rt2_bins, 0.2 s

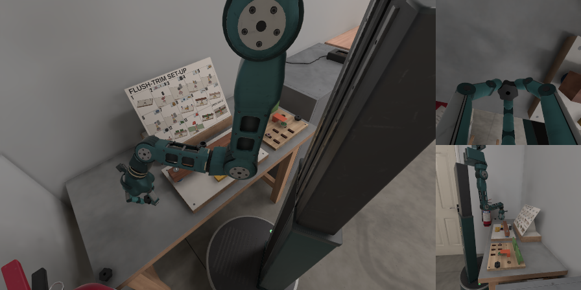R 407 106 62, 1 0 -100, -70 -72 0, 27, tips 0 -22 152, 18 10 152, -19 11 153. Base. Camera 17 343 709, 27 -63 -72, -94 -35 -5

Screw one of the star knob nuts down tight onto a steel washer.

0 120 97 145 129 127 152 234 128 130 126 125 126 125 130 126 126 128 128 128
